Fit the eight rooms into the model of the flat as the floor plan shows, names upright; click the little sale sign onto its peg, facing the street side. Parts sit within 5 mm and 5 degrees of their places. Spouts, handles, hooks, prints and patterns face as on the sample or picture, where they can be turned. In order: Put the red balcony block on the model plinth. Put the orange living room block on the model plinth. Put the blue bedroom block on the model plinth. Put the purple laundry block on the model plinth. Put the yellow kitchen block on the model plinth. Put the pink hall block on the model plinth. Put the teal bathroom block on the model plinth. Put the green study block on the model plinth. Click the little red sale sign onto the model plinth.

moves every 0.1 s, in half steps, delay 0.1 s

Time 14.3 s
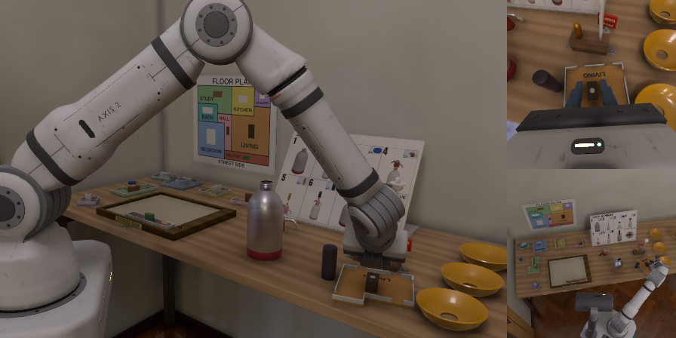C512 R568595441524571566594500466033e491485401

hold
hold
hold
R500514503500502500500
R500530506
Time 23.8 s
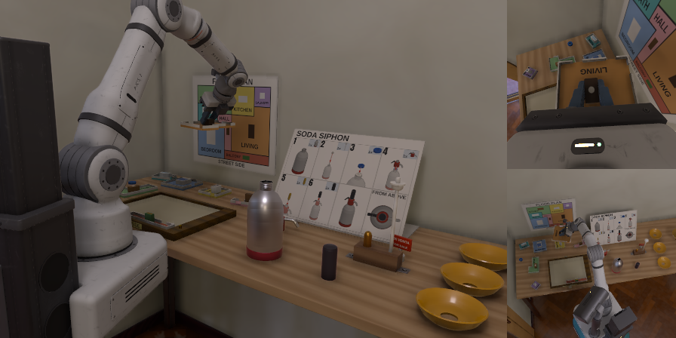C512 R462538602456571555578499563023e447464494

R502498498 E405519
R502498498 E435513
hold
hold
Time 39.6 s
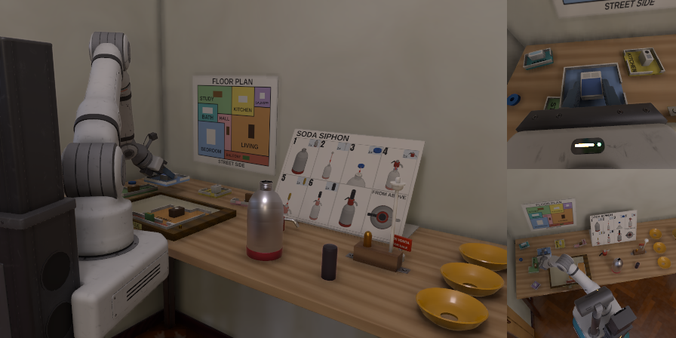C512 R424591618546557568583500444040e408484523

R468492384
R467492382497504499500
R467492382
R467492382
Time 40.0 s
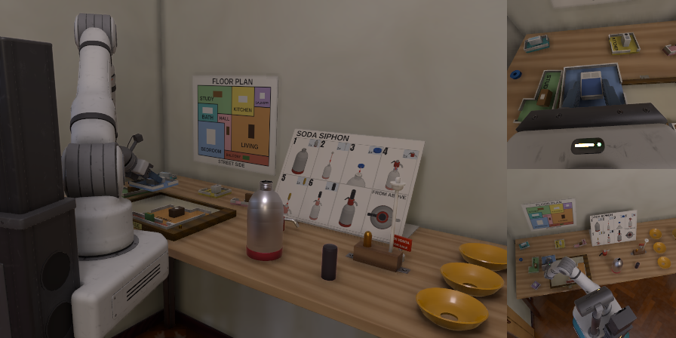C512 R417590594547557567582500443040e403475513

R468496384500502500500
R468500386
R471506396500502500500
R476512411
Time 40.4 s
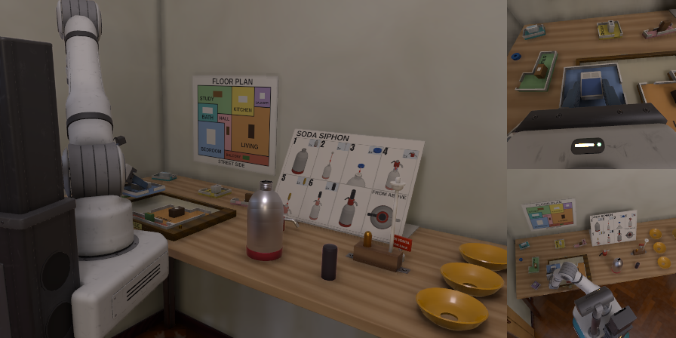C512 R410589571548557567582499442040e397469502

R484522446500502500500
R492528477
R499524496
R502514499
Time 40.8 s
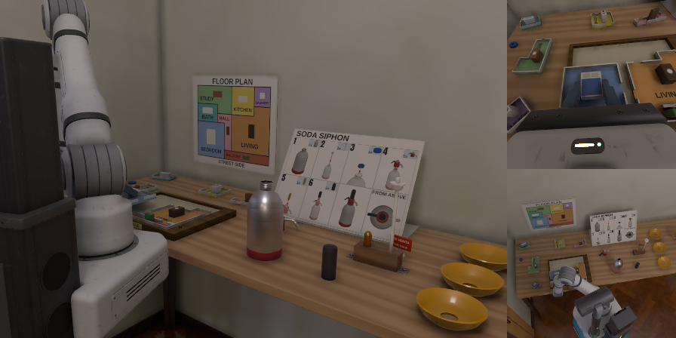C512 R407593559548557566581500441040e391470500

hold
hold
hold
R500502500
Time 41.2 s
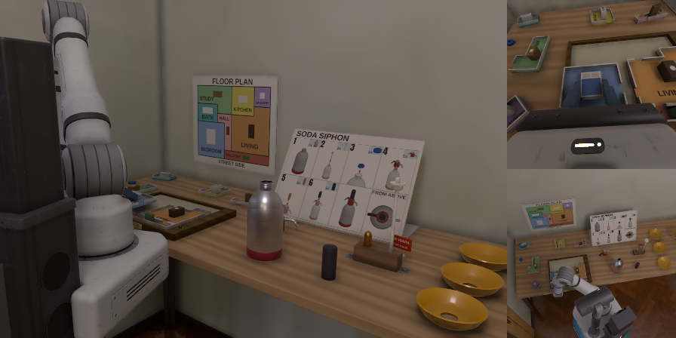C512 R407595559548557566581500441040e390471502

R503508501
R503514501499500498500
R502516499
R501510497
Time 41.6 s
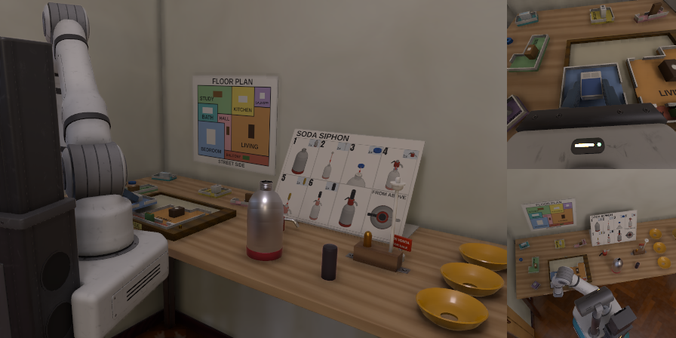C512 R408597559549557566581499441040e389472503

R503506497
R503506497
R501510497
R496512499
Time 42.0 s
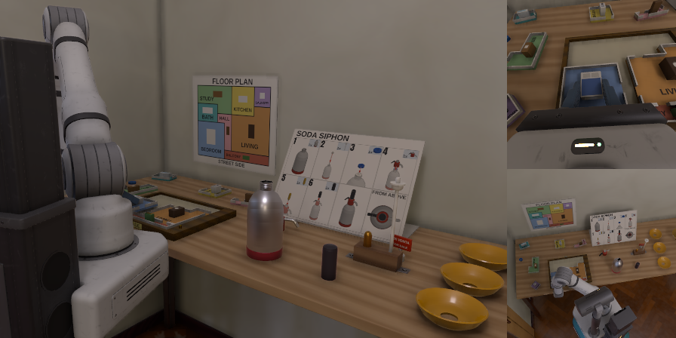C512 R408598559549557566581498441040e388474505

R493512498
R495510497
R497506499
hold
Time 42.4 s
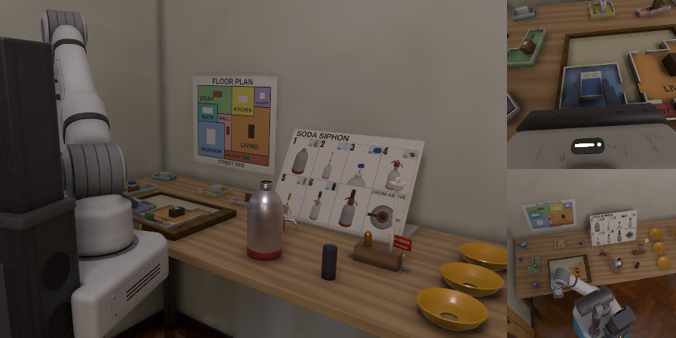C512 R407600559549557566581499441040e387476506

hold
hold
R500502500499500498510
R500502500499500498509
hold
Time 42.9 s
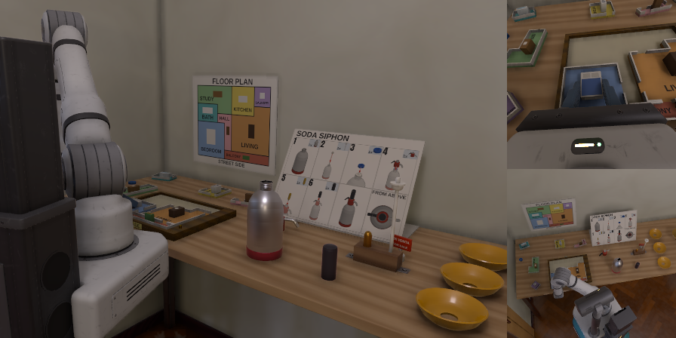C512 R407601559548557566581499441042e387476506

hold
hold
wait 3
R500478500
R498458501
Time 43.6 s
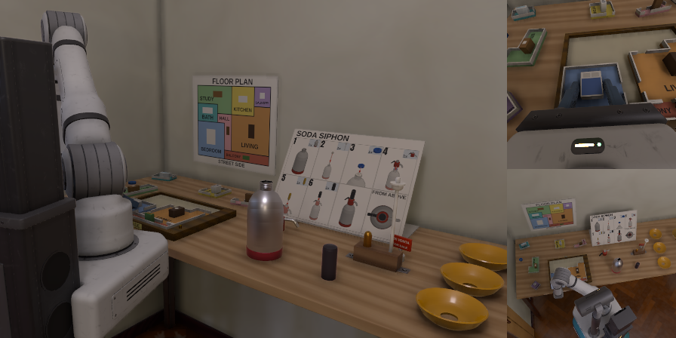C512 R407601559549557566581499441049e386476507

R487444506501494502500
R473446515499486503500
R454462526496474501500
R439480533496466501479
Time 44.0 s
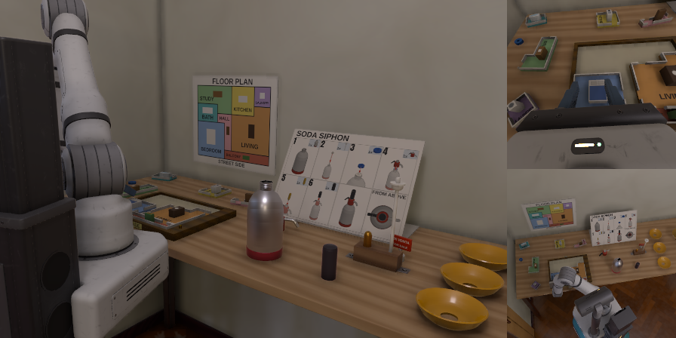C512 R404590561544558569584499446049e391469499

R430494538496462501500
R429498539497462503500
R430498538497462503500
R430502536496462501500
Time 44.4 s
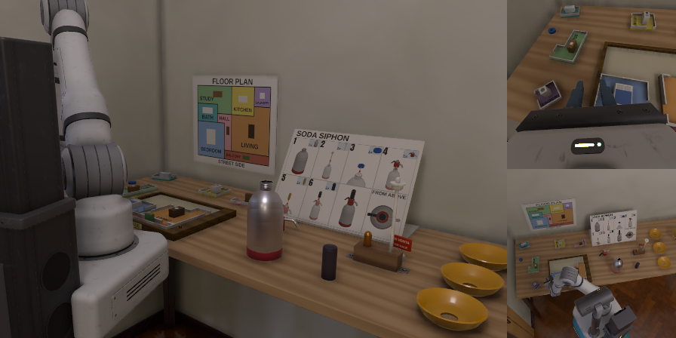C512 R390589568525560576595499470028e392467496

R430504536496462501500
R429506534496462501500
R432504536496462501500
R433504533496462501500
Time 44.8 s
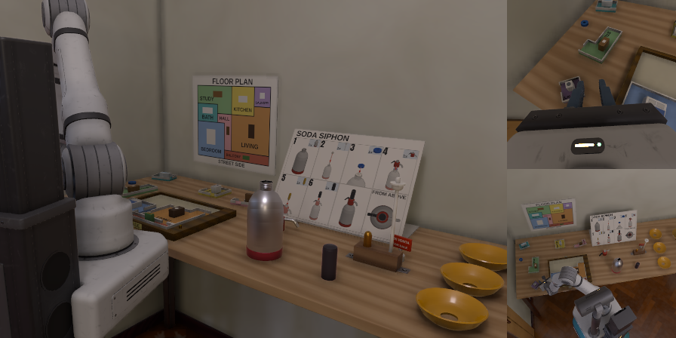C512 R376590575504562578600499496028e392468498

R440506529496466501500
R451510523498472501500
R469516515498484501500
R485520507498492501500
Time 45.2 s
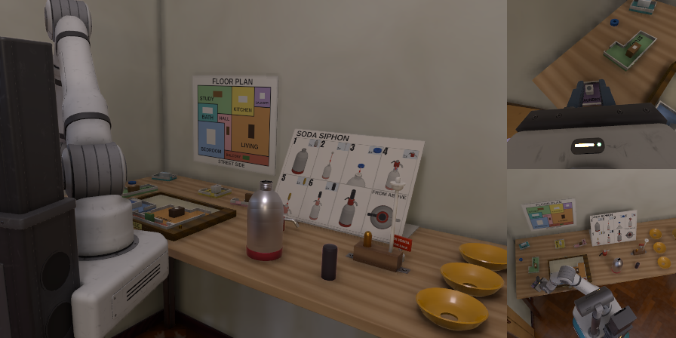C512 R365591581487564576599499517028e392470501

R495516504
R501510502
R500502500
hold
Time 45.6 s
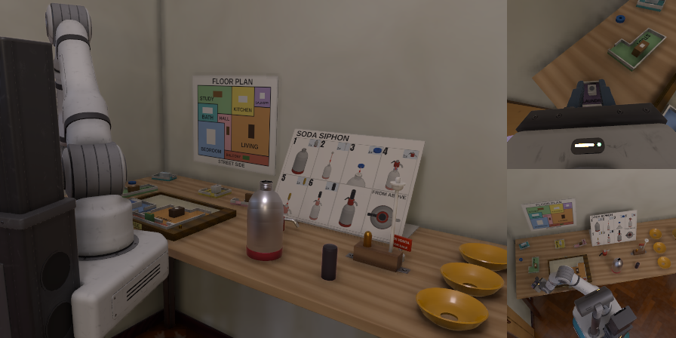C512 R364594582486564575598499519028e391472504

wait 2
R499514504502502499500
R499530509502504499500
R497540511
R499536509
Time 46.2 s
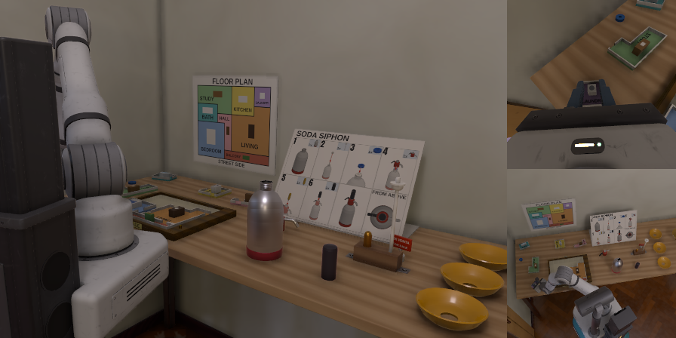C512 R363597582487564576598499518028e389475506

R500524506
R499516504
hold
hold
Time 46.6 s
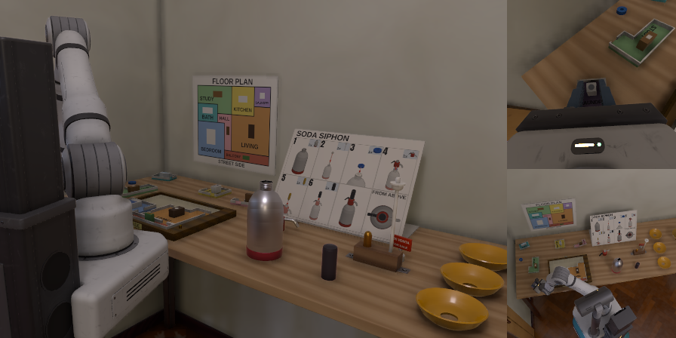C512 R363603584487564576598499517028e387479510

hold
R499500498500500500472
hold
hold
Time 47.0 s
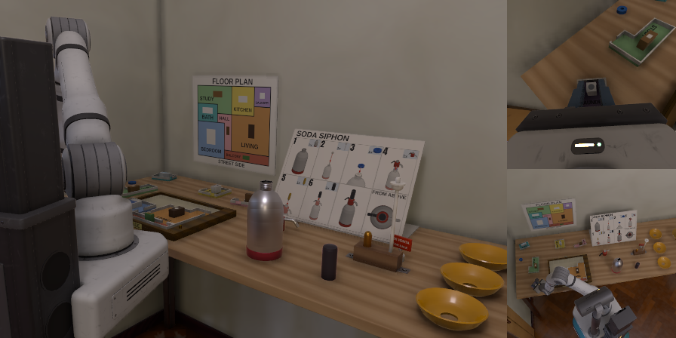C512 R363603584487564576598499517018e387479510

hold
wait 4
R500482500
R500464500
R500452500
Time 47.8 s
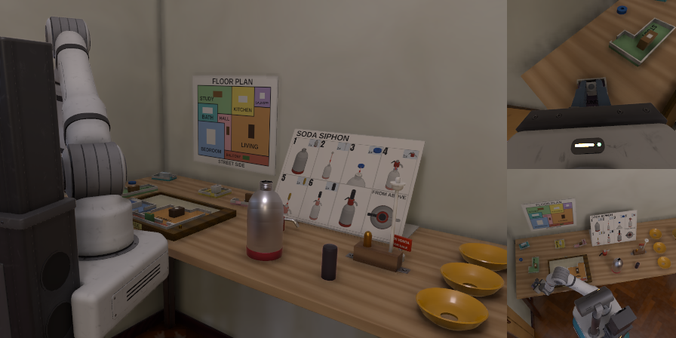C512 R363601584487564576599499517017e388477508

R500458500
R501474502
hold
R500498500
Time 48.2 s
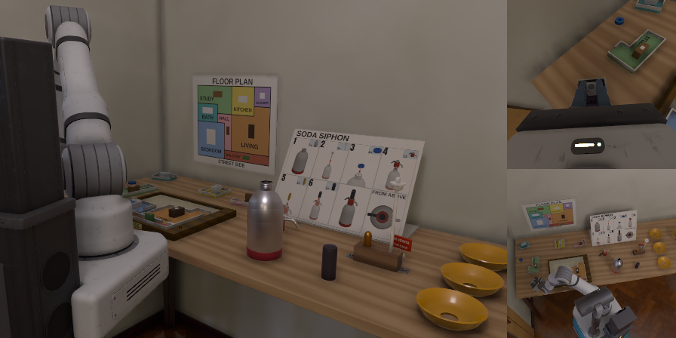C512 R363594584487564576598499517017e390473505

hold
hold
R514494497500504500500
R532488494500508500500
R563482487501514502500
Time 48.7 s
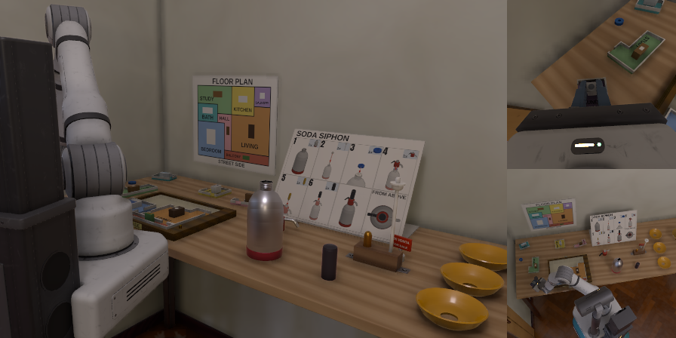C512 R364594584488564576599499516017e390473504

R589482481500518500500
R610484476500522500500
R620484474500524500500
R624486473500526500500
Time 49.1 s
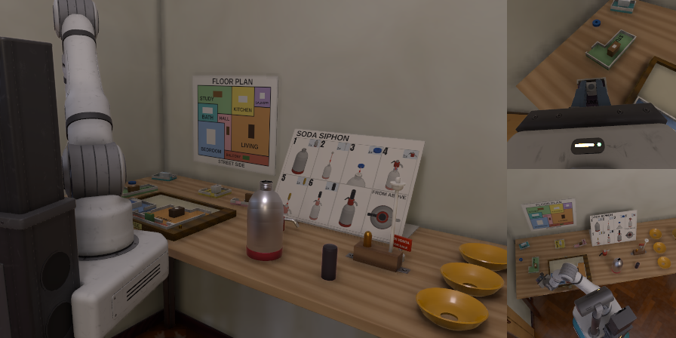C512 R380590580496564577600500505017e397468502

R624486473500528500500
R624488473499528498500
R624492473499526498500
R624496473500526500500
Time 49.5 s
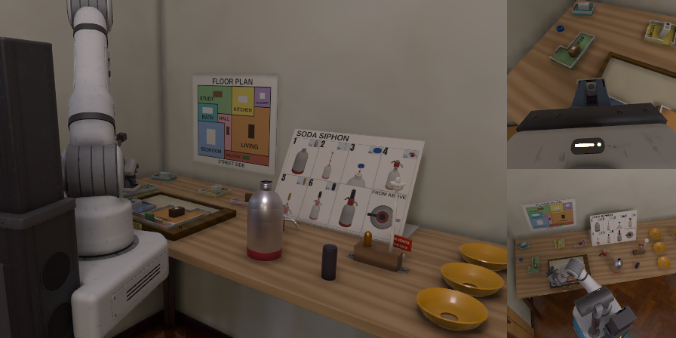C512 R407587574512564576599500485017e410463498

R623498471500526500500
R625498471499528498500
R623500471499528498500
R623500471500526500500
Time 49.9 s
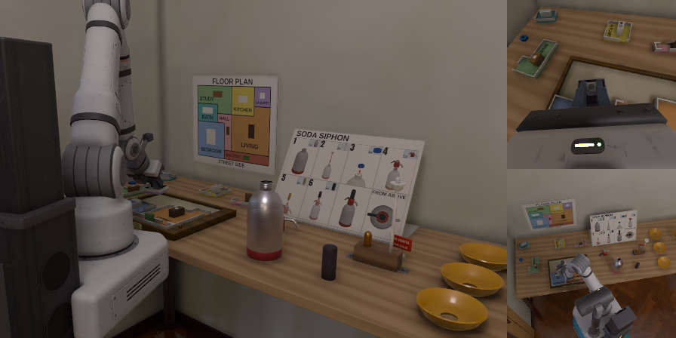C512 R429587569523564573595500470017e418462497

R623500471502526499500
R625502471502526499500
R621506472499526498500
R609512474499524498500
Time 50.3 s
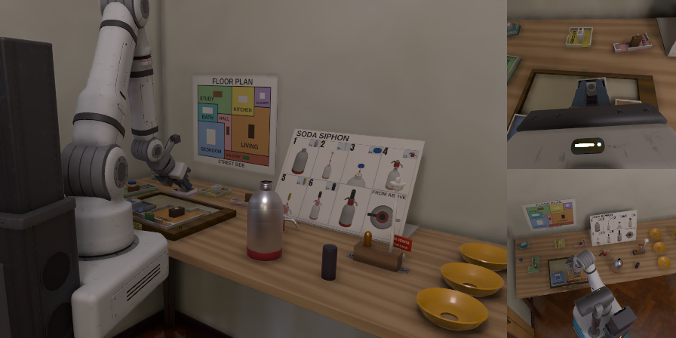C512 R454587563536564568588500453017e429462496

R592516478500520500500
R554524486500514500500
R523528494
R502524499
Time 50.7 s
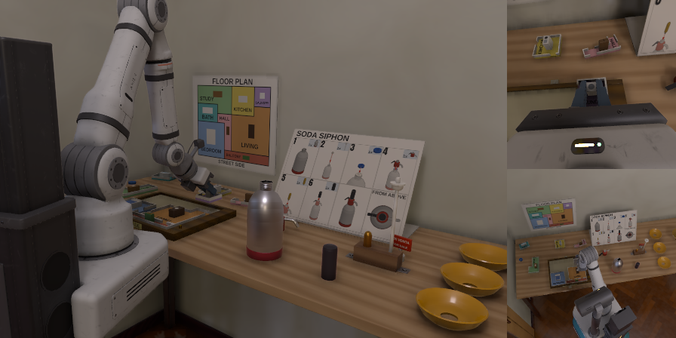C512 R472591559545564563581500442017e438464498

R500514500
R500504500
hold
hold
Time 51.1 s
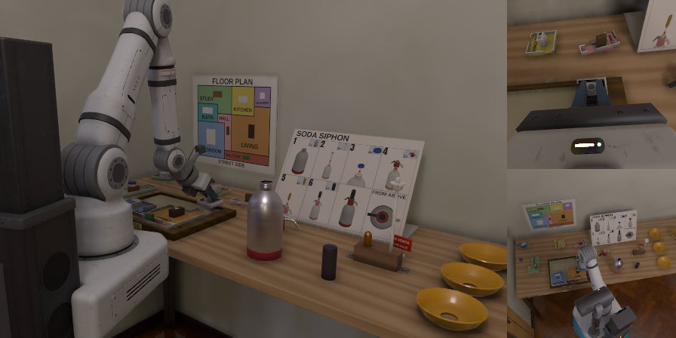C512 R473594559546564562581500441017e439466502

R501504502
R501508502500498500500
R501514502
R500516500
R499514498
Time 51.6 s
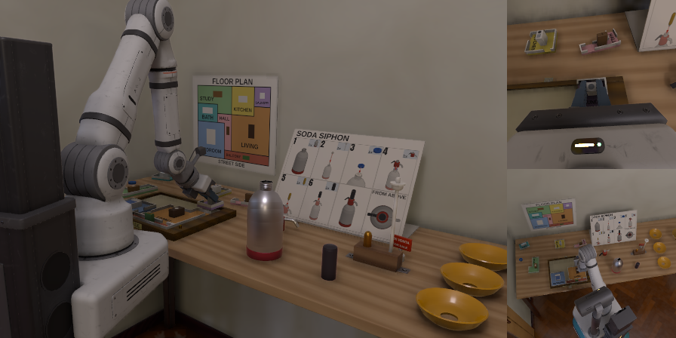C512 R473596559545564562581500442017e441468505

R499508496
R499506496
R499510498
R502512499
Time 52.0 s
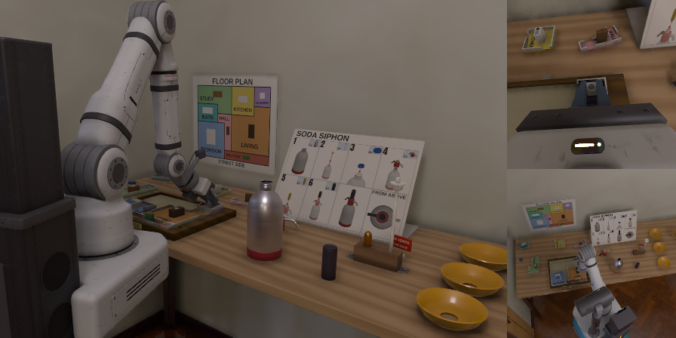C512 R472598559545564563581500442017e441470506

R506510498
R506506498
R502506499
hold
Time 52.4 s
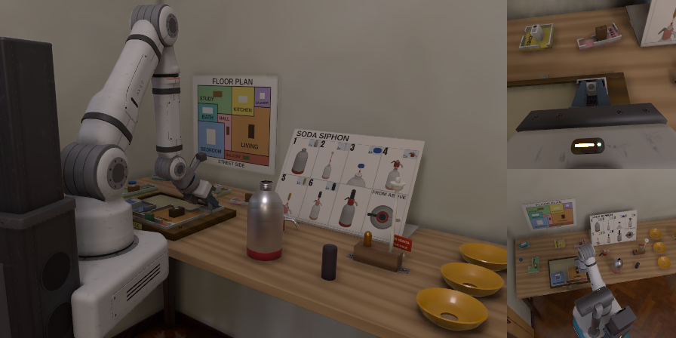C512 R473600558545564563581500442017e442471508

R502504499
hold
hold
R502502499
R502500499500500500510
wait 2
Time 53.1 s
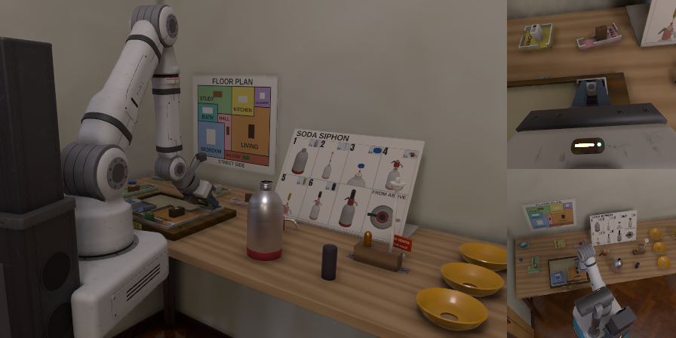C512 R473600559545564562581500441017e442471508

hold
hold
hold
R500474500
R499450503
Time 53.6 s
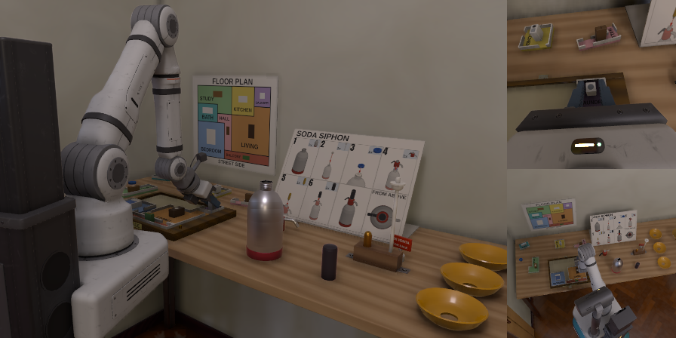C512 R473600558545564562581500442027e442470507

R498434520
R496442544
R494462578
R494482601500498500503
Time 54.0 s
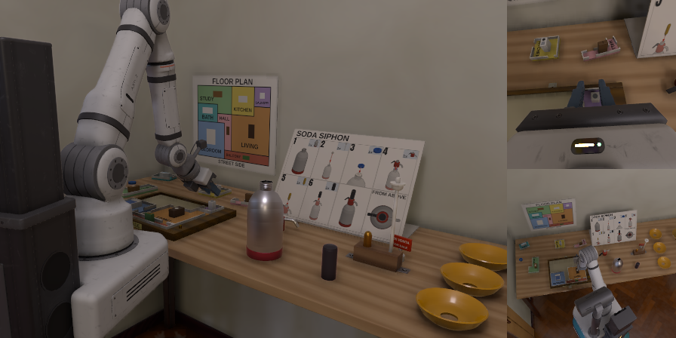C512 R473589562545564562581499442027e438464499

R494498614
R495504616
R492506614
R492506614
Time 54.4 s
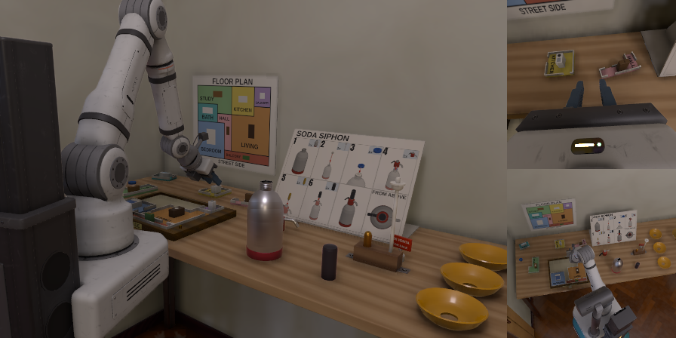C512 R472587584545564563582499442030e436468505

R492508614
R493510610500498500500
R493514599
R496514582
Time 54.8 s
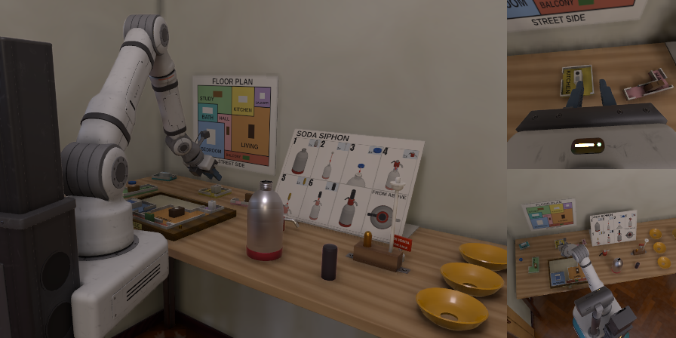C512 R471589607545564562582499442030e435477516

R498518551
R499522523
R499518504
R500510500
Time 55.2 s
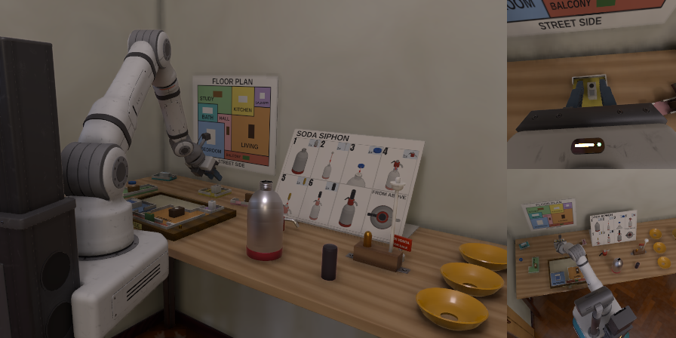C512 R470594619544564563582499443030e435485524

hold
hold
hold
R501514502
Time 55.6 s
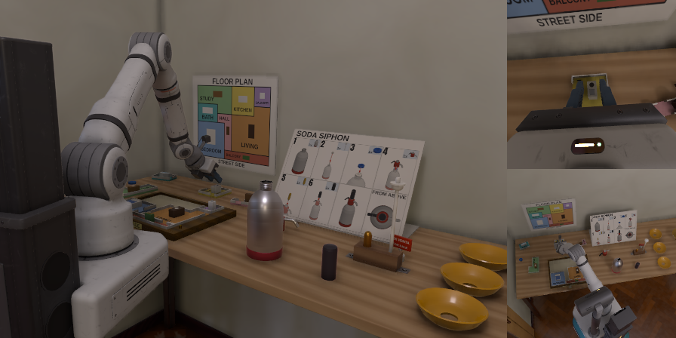C512 R470594619544564563582499443030e435485524

R504530505
R507540508
R507536508
R504524505
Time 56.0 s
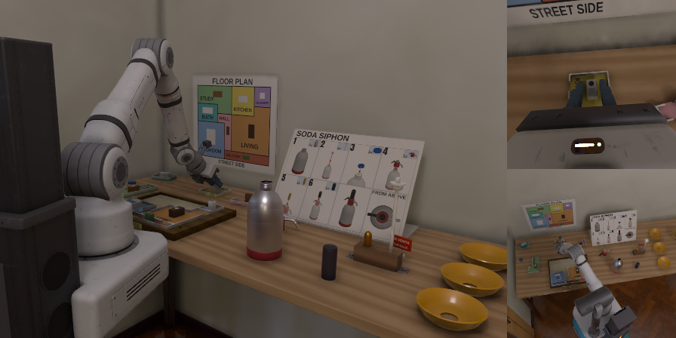C512 R471600620544564563582499443030e435488527

R501514502
R500504500
hold
hold
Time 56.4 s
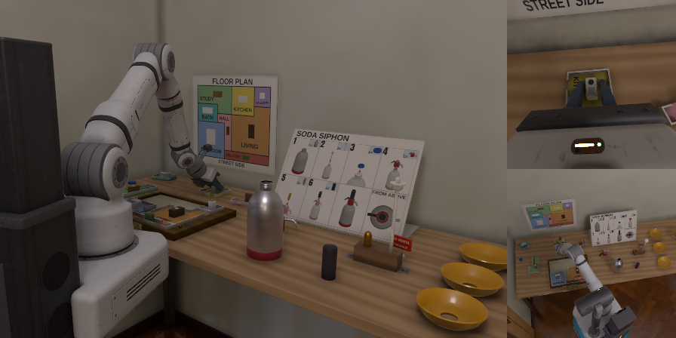C512 R471603620544564563582499443030e436491529

R500500500500500500470
hold
hold
hold
hold
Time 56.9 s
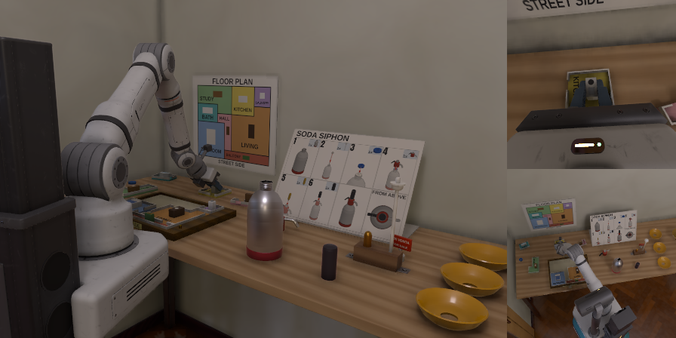C512 R471603620544564563582499443019e436491529

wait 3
R500482500
R500464500
R500454500
R500458500
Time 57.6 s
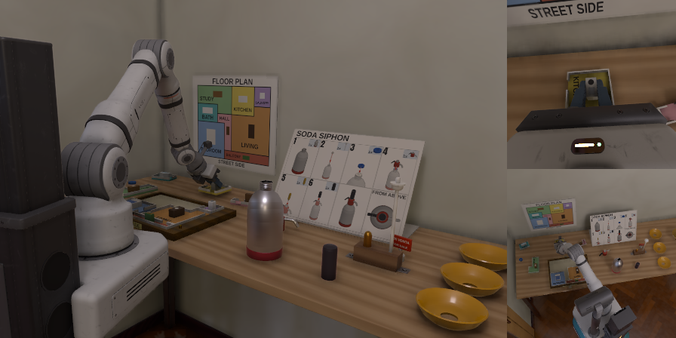C512 R471598620544564563582499443019e436489527

R500474500
hold
hold
hold
R508494493496498499500
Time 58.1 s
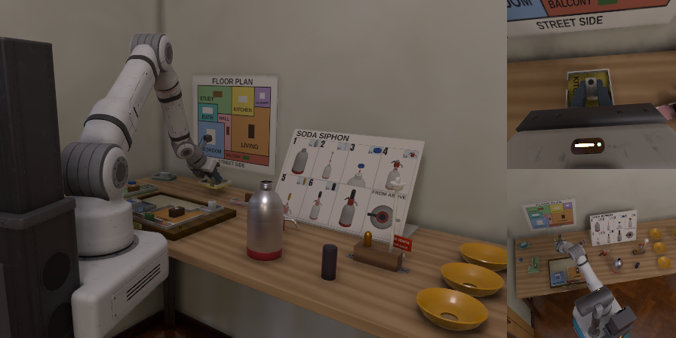C512 R471594620544564563582499443019e435486525

R519488481492494501500
R534486463485486501500
R546488449479480501500
R551490439475472500500
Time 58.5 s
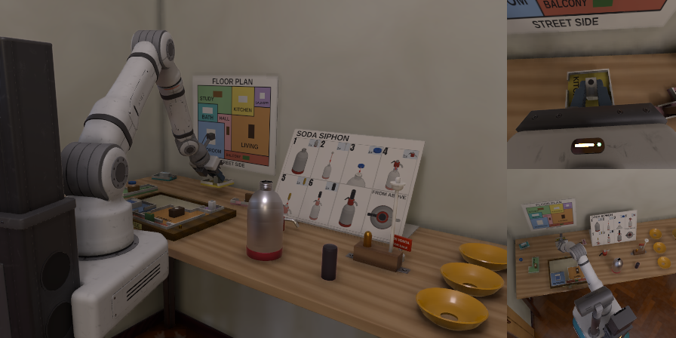C512 R475593617542567561584496447019e438483522

R548490435475468502500
R542490435478466503500
R531490437480466503500
R521492444484466503500
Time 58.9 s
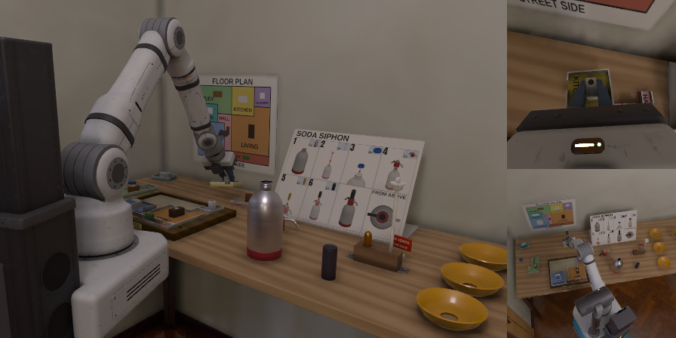C512 R484591604529577557594490467019e446477513

R513492449489466504500
R506494454493466504500
R499492454495462504500
R490494453495460504500
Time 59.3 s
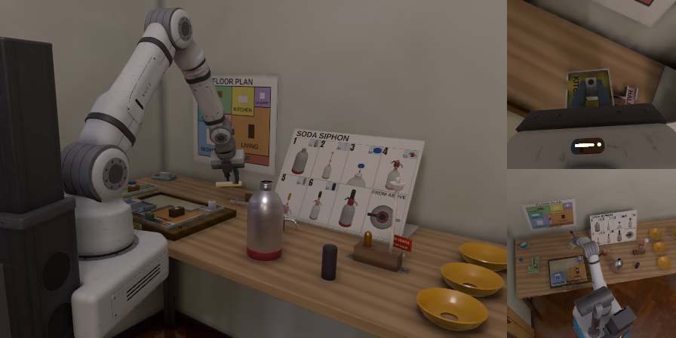C512 R487589594514583555599490490019e451472506

R485492455497460505500
R477496457500460506500
R471496459503458508500
R466498461504458507500
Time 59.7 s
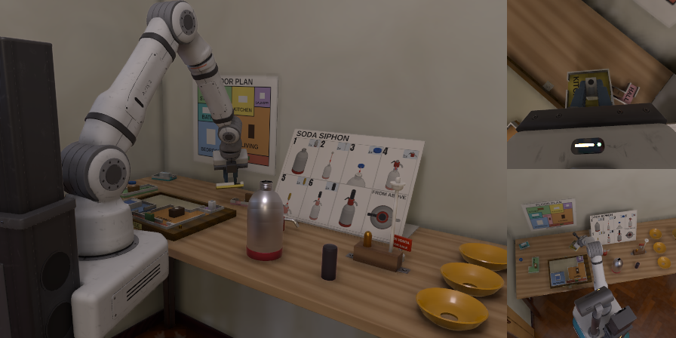C512 R484588585496584554598493518019e455470500

R460498463507460508500
R455498467509460508500
R451498468510460509500
R447498469511462509500
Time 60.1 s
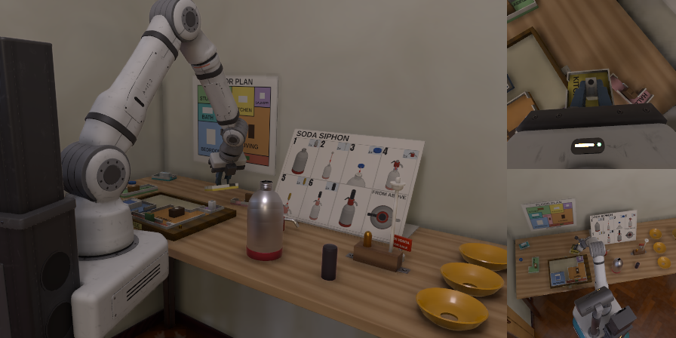C512 R476587577476581554589497545019e457469497

R441500469512462511500
R437502470515462512500
R435506471515464512500
R437510475515466512500
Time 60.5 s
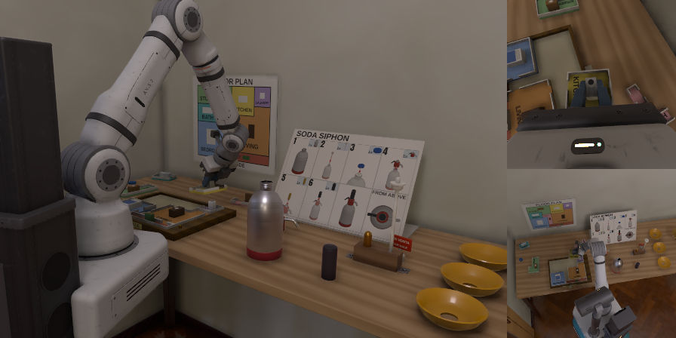C512 R463588571454573551572497569019e459470498

R440514478513470513500
R454522484506478513500
R476530491501488508500
R492526496497496505500
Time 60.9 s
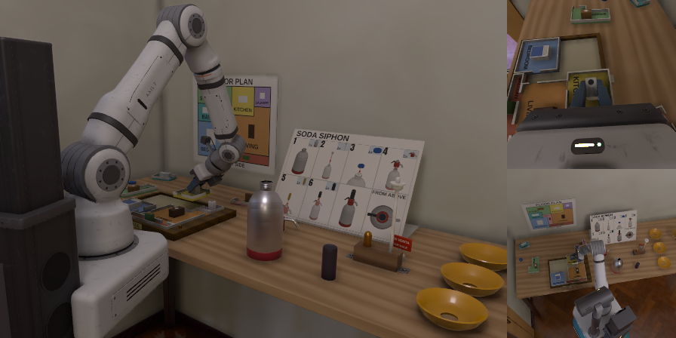C512 R453590567441565547560497580019e461473501

R499518498
R502508499
hold
R500500500
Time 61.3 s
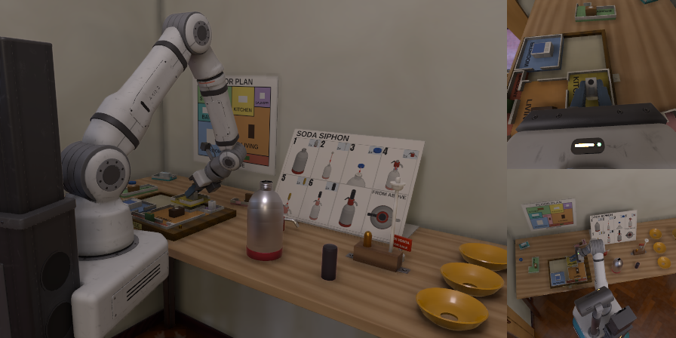C512 R453594567438564545558499581019e463476504

hold
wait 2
R498500501498500501500
R496504501
R496510501
